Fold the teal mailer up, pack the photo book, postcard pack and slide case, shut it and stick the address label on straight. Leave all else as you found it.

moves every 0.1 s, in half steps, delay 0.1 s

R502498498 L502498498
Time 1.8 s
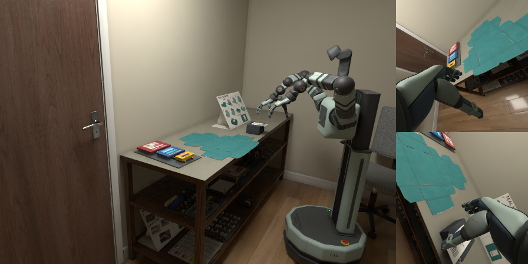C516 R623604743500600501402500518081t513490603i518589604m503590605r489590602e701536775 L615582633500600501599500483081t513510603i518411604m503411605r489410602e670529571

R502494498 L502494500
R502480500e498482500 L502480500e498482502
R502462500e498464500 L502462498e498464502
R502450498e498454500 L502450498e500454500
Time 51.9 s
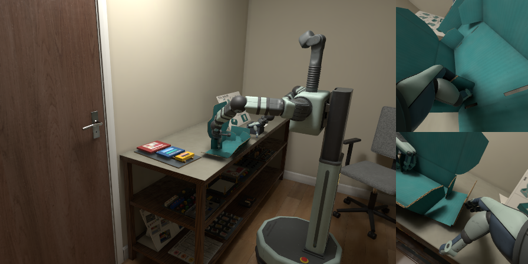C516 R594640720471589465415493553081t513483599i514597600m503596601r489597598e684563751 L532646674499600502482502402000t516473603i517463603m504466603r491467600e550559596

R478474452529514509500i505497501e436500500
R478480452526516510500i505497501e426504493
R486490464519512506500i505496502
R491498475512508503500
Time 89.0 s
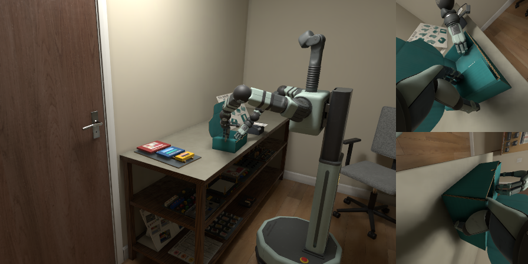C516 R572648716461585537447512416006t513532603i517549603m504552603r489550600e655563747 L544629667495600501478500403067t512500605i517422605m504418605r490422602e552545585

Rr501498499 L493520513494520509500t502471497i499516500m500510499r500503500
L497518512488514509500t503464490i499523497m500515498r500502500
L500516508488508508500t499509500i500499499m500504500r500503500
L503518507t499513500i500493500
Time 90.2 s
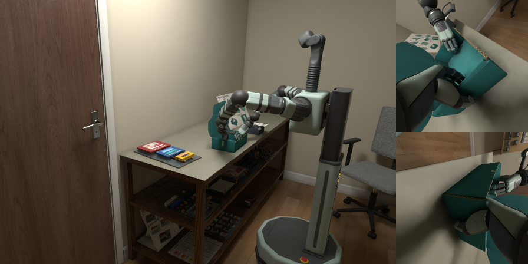C516 R573648716461584537446512417006t513532603i517549603m504552603r490549600e655562747 L541640669491599505462501408040t513485604i518433605m504432605r490434602e551552591

L497510493511498496500t500496499i500505499m500504499
Rt502514494 L497510493509498496500t500495499i500505500m500504500r500501500
L497508493507500497500i500505500m500504500r500501500
L497506495500504500500t500496500
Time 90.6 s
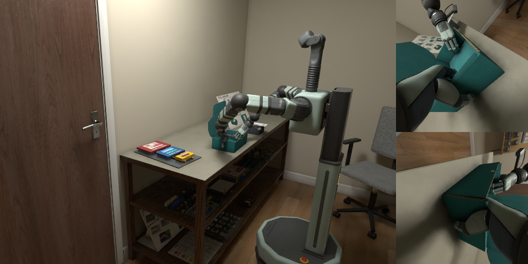C516 R572648716461584537446512417006t513532603i517549603m504552603r490549600e655562747 L540643668493599512463508407031t513480604i518437605m504435605r490435602e550555587

L497506493495506503500t500495499i500506499m500504499
L495506495491508504500t500494499i500507499m500505499r500501500
L495506493489508504500t500494498i500508498m500506499
L495504493489508504500t500494499i499508499r500501500
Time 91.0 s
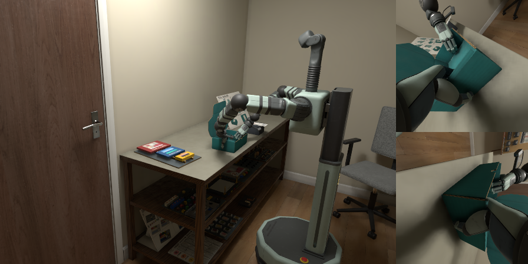C516 R573648716461584537446512417006t513532603i517549603m504552603r490549600e655562747 L540643668493599511459507409025t514476603i518439605m504437605r490436602e550555588

L494506492491506504500i499509498m500505499r500502500
Lt500494498m500505499
Ri500492497 Li500510498m500505499
L497502495498500502500t499493498i500511498m500507499r500502500
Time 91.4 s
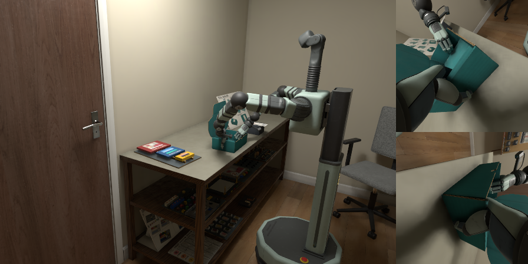C516 R573648716461584537446512417006t513532603i517549603m504552603r490549600e655562746 L539644667491599506455501411020t514472603i517440605m504439605r490438602e550554591

L497502495t499493498i500512498
Lt499491497i500512497r500502500
Lt500490497i500513497m500507498r500502500
Lt500489496m500507498r500502500
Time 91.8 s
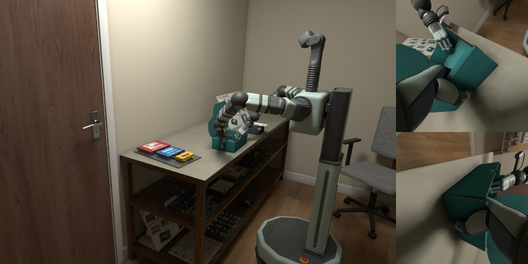C516 R572648716461584537446512417006t513532603i517549603m504552603r490549600e655562746 L539644667491599505455500411016t514470602i518442605m503442605r490440602e550553592

Rt503514495 Lt500488496i499514496m500508498r500503500
Lt500487496i499514496
Lt500486495i499515496m500508498r500503499
Lt501485494i499515495m501509497r500503499
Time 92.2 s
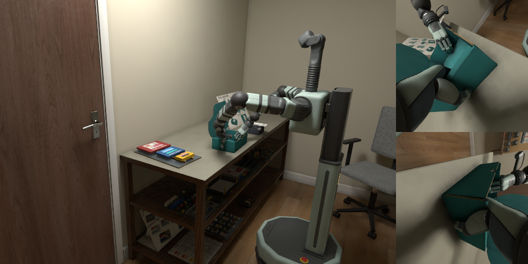C516 R572648716461584537446512417006t513532603i517549603m504552603r490549600e655562747 L539644667491599505455500411013t514469602i518444605m503443605r490442602e550553592

Lt501483493i499516494m501509497
Lt501482493i499517494m501510497
Lt501482492i500517494r500502500
Lt502481491i500518493m500510496
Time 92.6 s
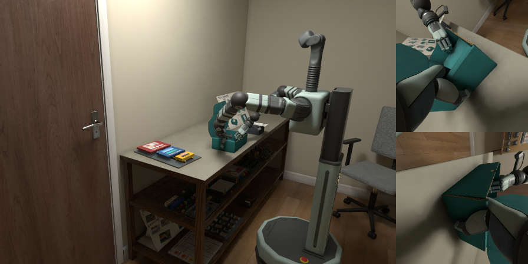C516 R572648716461584537446512416006t513532603i517549603m504552603r490549600e655562747 L539644666491599505455500411011t513468602i517445605m504445605r490444601e550553592

Lt502480490i500518493m500510496r500503500
Lt502479490i499519493m500511496
hold
Lt502478489i499520492m500511495r500504499
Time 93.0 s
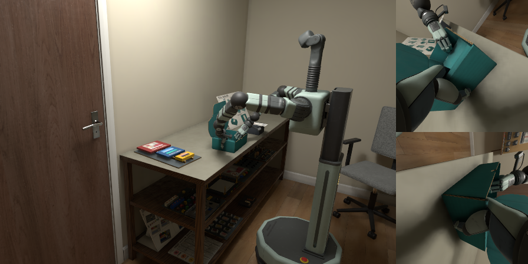C516 R572648716461584537446512416006t513532603i517549603m504552603r490549600e655562747 L539644666491599505455500411008t514467602i518447605m504446605r490445602e550553592

Lt502476488i499520491m500512495r500504499
L498498500t503475487i499521491
L496494501500502500500t503474486r500504499
Lt504474486i501522491m501512495
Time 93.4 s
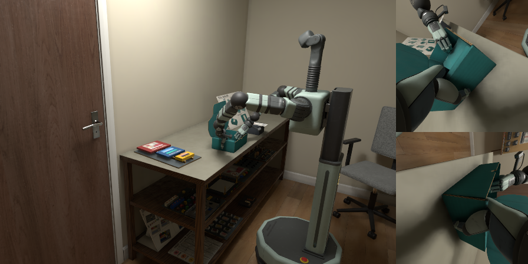C516 R572648716461584537446512416006t513532603i517549603m504552603r490549600e655562747 L539644666491599505455500411006t512466602i515448605m503447605r489446602e550553592

Lt502473485m501511495r500504499
Lt502471484
Lt502471482i495521489m501511494r501504499
L500498500
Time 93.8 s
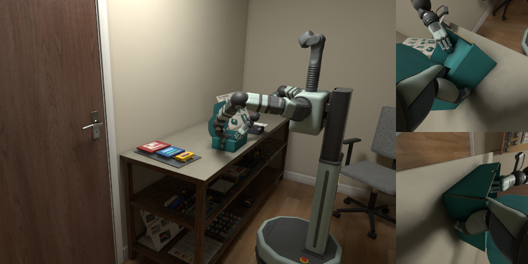C516 R572648716461584537446512416006t513532603i517549603m504552603r490549600e655563747 L538644666491599505454500411004t514466602i521450605m503449605r489448601e551553592

Lt503470481i496523488m500512494
hold
L500502500505500507500t504474486i499520490m500511495
L502506498509500516500t503478488i498518491m501510495
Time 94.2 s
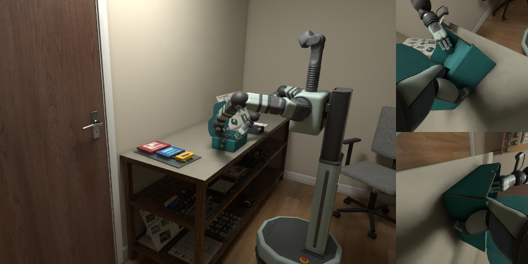C516 R572648716461584537446512416006t513532603i517549603m504552603r490549600e655563747 L538643666491599505454500411003t513465602i518450605m502449605r490448602e551553592

L505508497513498523500t502480491i498516493m502509496r500503499
L505510497514498528500t502482492i497515493m502508496
L507512497514500528500t501483493i496514494
L505516497514500528500t502484493i498513495m500507497e499518479
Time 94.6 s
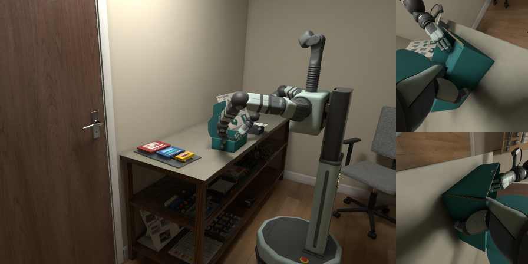C516 R572648716461584537446512417006t513531603i517549603m504552603r490549600e655562747 L538644666476596513454500411004t513466603i519451605m504449605r490448602e550553588

L503520497514500528500t502484493i499512495m500506497e498524481
L503524497512500527500i498511496m500505498r500501500e498528483
L503524497510500521500t503484494i498510496
L501524496504500511500t503482492i499509496r500501500
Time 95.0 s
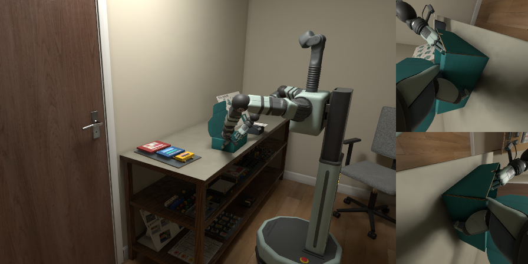C516 R572648716461584537446512417006t513531603i517549603m504552603r490549600e655563746 L539645667457587523454501411004t512468603i518452604m504451604r490449601e550556583

Lr500502500
L499524494
Li499508497
hold
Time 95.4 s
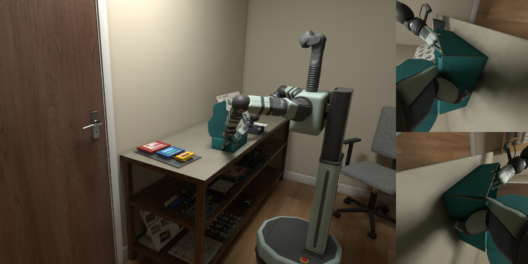C516 R572648716461584537446512417006t513531603i517549603m504552603r490549600e655563746 L539645667454586523455500411004t513469603i518453604m504451604r490450602e550556583

hold
L501528494
L501532496501502504500
Rt502515494 L501532496492502508500
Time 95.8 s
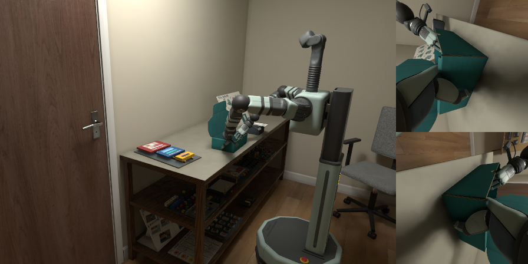C516 R572648716461584537446512417006t513531603i517549603m504552603r490549600e655563746 L539645667454586523455500411005t513469603i517453604m504451604r490450602e550556583

L501530496483504513500
L501530496485504511500
L501528496494502507500r500502499
hold
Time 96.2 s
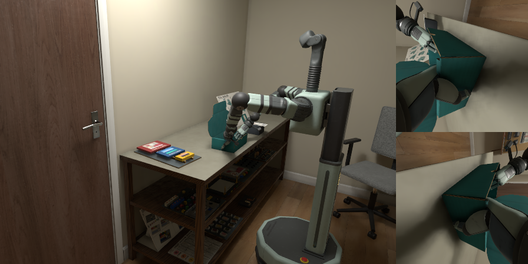C516 R573648716461584537446512417006t513531603i517549603m504552603r490549600e655563746 L539645667450585517455490411004t512469603i517453604m504452603r490451602e550554587

hold
L499528494
L499530494497500503500
L501528496486500507500
L502524498477502511500
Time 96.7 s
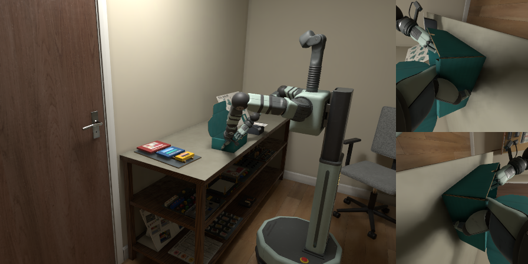C516 R573648716461584537446512417006t513532603i517549603m504552603r490549600e655563746 L539646667449584516455490411004t512469603i517453604m504452603r490452601e550554587

L502522498481502510500
Rr500500501
hold
hold
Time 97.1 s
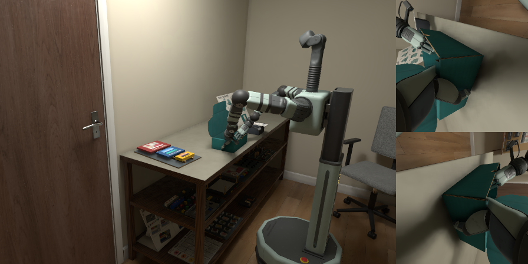C516 R572648716461584537446512417006t513531603i517549603m504552603r490549601e655563746 L539646667445583511454481413005t512468602i517451604m504451604r490452601e551551592

Rr500498499 L502520498505496497500
L501520496519496490500
L499520494523496487500
L496520491526498485500
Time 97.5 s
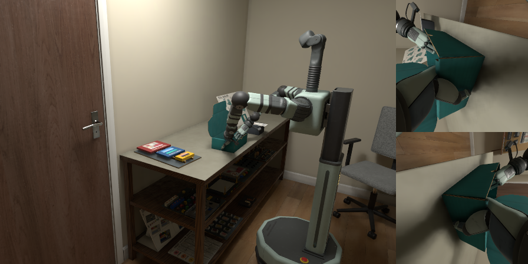C516 R573648716461584537446512417006t513531603i517549603m504552603r490549601e655563746 L539646667449584517454490412005t512470603i517453604m504452603r490452601e550553588

Rr500499500 L496522489528500486500m500501499
L495524487527502488500
L493528486527504488500
Rr500498499 L493530486525506489500
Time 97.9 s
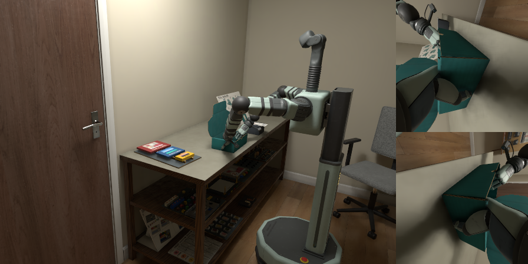C516 R573648716461584537446512417006t513532603i517549603m504552603r490549601e654563746 L539645668456585529457509410006t512473604i517456603m504453603r490452601e550558580

L495532487508506500500e501534488
Re505508503 L496532489487508511500r500501500e497508512
L498528491480508514500
L499522494483506513500
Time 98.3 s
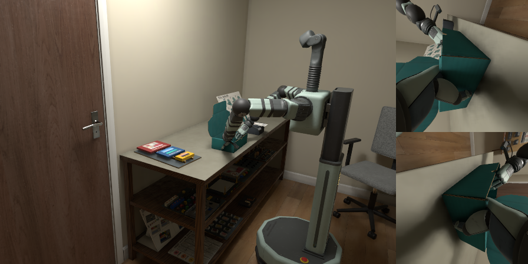C516 R573648716461584537446512417006t513532603i517549603m504552603r490549601e654562746 L539645667457585530457510410005t512471604i517455603m504452603r490451601e550559579

L499518496485504513500
Rr500499500 L501514496483502513500
L502508498483502513500t503482492
L502502500483502511500
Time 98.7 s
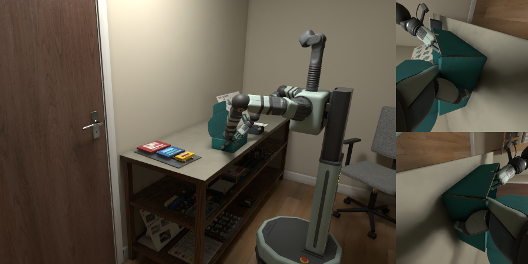C516 R573648716461584537446512417006t513531603i517549603m504552603r490549601e655562746 L539645667452585521455497411005t512469603i517452604m504451603r489451602e550554585

hold
Rr500498499 L502502498
hold
hold
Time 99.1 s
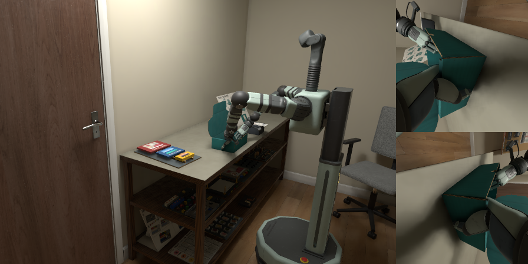C516 R573648716461584537446512417006t513531603i517549603m504552603r490549601e655562746 L539645667448584515454487412005t513469603i517452604m504451603r489451601e551552588

Lt501482492i500510496
hold
L500504500t502478490i500512495m500504499r500502500
L498508500505500497500t504467480i500519490m500508497r501504499
L497512497512500494500t504468481i500518491
L497514497t503474487i500513495m500504499r500502499
